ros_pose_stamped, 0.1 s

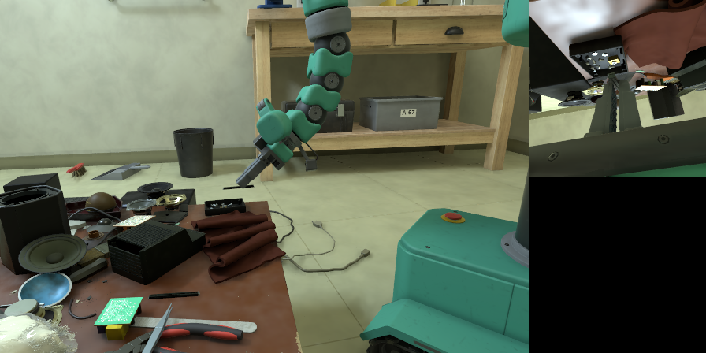R 562 227 73, 46 58 -67, -78 62 1, 5. Camera 57 726 286, 64 -72 -28, -76 -65 -3
pose: {position: {x: 0.5622, y: 0.2274, z: 0.0730}, orientation: {x: -0.396, y: 0.824, z: 0.179, w: 0.363}}
gripper: {position: 0.0053}

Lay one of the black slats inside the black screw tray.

pose: {position: {x: 0.5771, y: 0.2176, z: 0.0675}, orientation: {x: -0.395, y: 0.825, z: 0.177, w: 0.364}}
gripper: {position: 0.0000}
